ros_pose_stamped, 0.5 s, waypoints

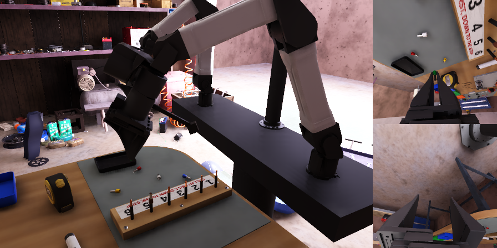R 348 -323 38, 35 13 -93, -40 92 -3, 75. L 492 132 80, 47 -17 -87, 33 94 0, 9. Camera 621 687 382, -40 -84 -38, -90 43 1
right_pose: {position: {x: 0.3475, y: -0.3231, z: 0.0382}, orientation: {x: -0.202, y: 0.960, z: 0.027, w: 0.190}}
right_gripper: {position: 0.0750}
left_pose: {position: {x: 0.4920, y: 0.1322, z: 0.0796}, orientation: {x: 0.164, y: 0.952, z: -0.043, w: 0.254}}
left_gripper: {position: 0.0087}

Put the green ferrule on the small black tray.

left_pose: {position: {x: 0.5235, y: 0.0409, z: 0.0552}, orientation: {x: 0.245, y: 0.934, z: -0.061, w: 0.254}}
left_gripper: {position: 0.0077}
